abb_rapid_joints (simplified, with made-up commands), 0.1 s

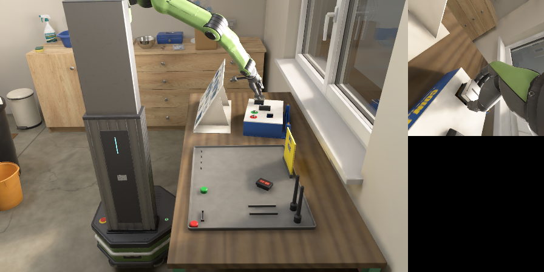R joints -43 62 57 4 53, 166 -710 125, -13 -39 -91, 98 -18 -6, 45, tips 15 17 124, 23 77 125, 6 76 126, -10 43 56. Torso joints 902. Base. Camera -1495 -432 825, 87 1 -49, 0 -100 -2
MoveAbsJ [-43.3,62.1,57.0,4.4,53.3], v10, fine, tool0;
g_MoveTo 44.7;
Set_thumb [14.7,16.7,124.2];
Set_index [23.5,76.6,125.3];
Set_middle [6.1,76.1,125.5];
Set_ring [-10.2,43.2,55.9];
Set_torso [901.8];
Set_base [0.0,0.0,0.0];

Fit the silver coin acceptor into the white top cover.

MoveAbsJ [-43.3,62.0,58.8,0.7,51.6], v150, fine, tool0;
g_MoveTo 29.8;
Set_thumb [15.9,38.0,120.0];
Set_index [22.6,66.1,123.5];
Set_middle [5.7,65.2,122.9];
Set_ring [-10.2,43.2,56.0];
